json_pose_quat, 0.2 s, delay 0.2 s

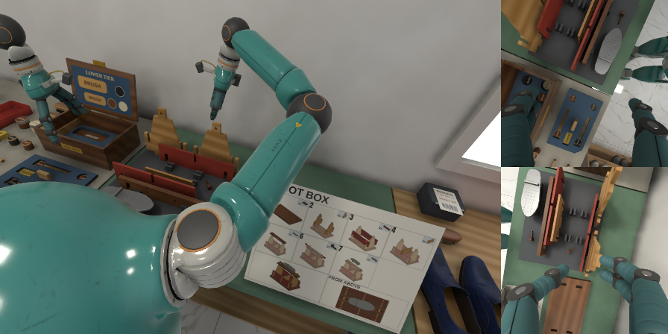R 559 -146 306, 4 22 -97, 100 5 6, 44, tips 0 -31 145, 12 30 146, -12 30 146. L 425 247 271, 3 -23 -97, -99 -15 1, 126, tips 0 75 145, 12 -74 147, -12 -74 147. Base. Camera -151 -279 711, 75 0 -66, 9 -99 11
{"right": {"position": [0.559, -0.146, 0.306], "rotation": [0.059, -0.681, -0.724, -0.095], "gripper": 0.044, "thumb": [0.000, -0.031, 0.145], "index": [0.012, 0.030, 0.146], "middle": [-0.012, 0.030, 0.146]}, "left": {"position": [0.425, 0.247, 0.271], "rotation": [0.081, 0.754, -0.647, 0.087], "gripper": 0.126, "thumb": [0.000, 0.075, 0.145], "index": [0.012, -0.074, 0.147], "middle": [-0.012, -0.074, 0.147]}, "base": [0.000, 0.000, 0.000]}

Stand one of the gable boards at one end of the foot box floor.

{"right": {"position": [0.589, -0.149, 0.287], "rotation": [0.066, -0.759, -0.639, -0.107]}, "left": {"position": [0.424, 0.248, 0.271], "rotation": [0.090, 0.702, -0.700, 0.094]}}
